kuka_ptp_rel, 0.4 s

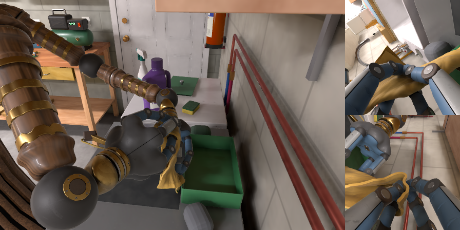R joints -19 97 132 68 131 102 95, 887 -38 307, 24 95 -19, 72 -5 69, 0, tips 0 -6 182, 15 5 180, 4 13 182, -11 2 182. L joints 28 50 -65 59 114 -48 -65, 898 -17 150, 33 -90 -29, -31 19 -93, 3, tips 0 11 179, 11 3 179, -4 -11 179, -15 -3 180. Torso joints 434. Base. Camera 1006 -459 610, -21 82 -52, 97 25 0

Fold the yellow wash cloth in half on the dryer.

R: PTP_REL {A1 -0.21, A2 -0.07, A3 0.19, A4 -0.37, A5 0.13, A6 -0.52, A7 0.19}
L: PTP_REL {A1 -0.24, A2 -0.37, A3 1.14, A4 -0.56, A5 -0.08, A6 -0.94, A7 -4.73}
L: GRIP(0.0)
